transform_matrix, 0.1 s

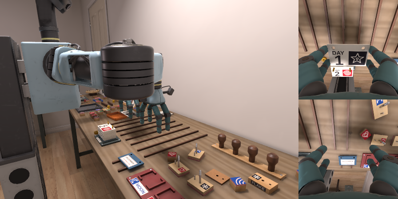R 335 -272 126, -1 0 -100, 4 -100 0, 94, tips 19 -55 131, 19 55 131, -19 55 131, -19 -55 131. L 337 -52 116, 1 1 -100, 0 -100 -1, 85, tips 18 51 131, 19 -51 131, -19 -51 131, -19 51 131. Base. Camera 7 -795 357, 50 84 -22, 85 -52 -4
right matrix: 0.999 0.042 -0.007 0.335 0.042 -0.999 0.002 -0.272 -0.007 -0.002 -1.000 0.126; gripper: 0.094; thumb: 0.019 -0.055 0.131; index: 0.019 0.055 0.131; middle: -0.019 0.055 0.131; ring: -0.019 -0.055 0.131
left matrix: 1.000 -0.001 0.007 0.337 -0.001 -1.000 0.008 -0.052 0.007 -0.008 -1.000 0.116; gripper: 0.085; thumb: 0.018 0.051 0.131; index: 0.019 -0.051 0.131; middle: -0.019 -0.051 0.131; ring: -0.019 0.051 0.131
base: 0.000 0.000 0.000

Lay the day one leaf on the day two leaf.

right matrix: 0.999 0.042 -0.006 0.336 0.042 -0.999 0.002 -0.273 -0.006 -0.002 -1.000 0.126; gripper: 0.095; index: 0.019 0.056 0.131; middle: -0.019 0.056 0.131; ring: -0.019 -0.056 0.131
left matrix: 1.000 -0.002 0.006 0.338 -0.002 -1.000 0.008 -0.053 0.006 -0.008 -1.000 0.116; gripper: 0.070; thumb: 0.018 0.044 0.132; index: 0.019 -0.039 0.132; middle: -0.019 -0.039 0.132; ring: -0.019 0.039 0.132
base: -0.005 0.001 0.000
